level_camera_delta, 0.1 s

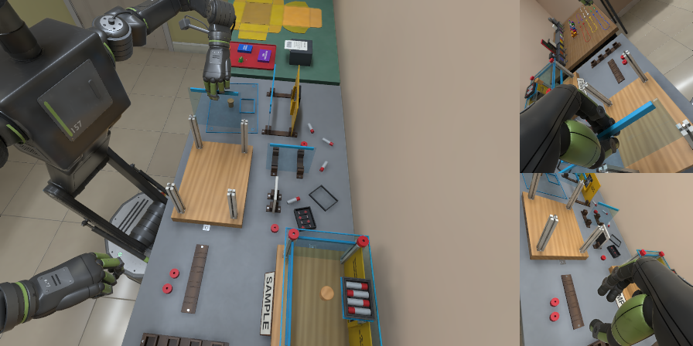R -296 579 123, 6 100 6, 74 -9 67, 32, tips 16 23 124, 24 71 126, 6 70 125, -10 40 66, -21 39 60. L -126 591 675, -1 100 -6, 10 6 99, 0, tips 15 -36 124, 24 -49 125, 6 -49 124, -11 -43 56, -22 -42 51. Base. Camera 892, 2 83 55, 100 -3 0

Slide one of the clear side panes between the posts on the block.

R500500500500500500501t500499500m500501500r500500499l500500500 L500508500t501483493i497509496m499508495r500500500l500500500 B500500500
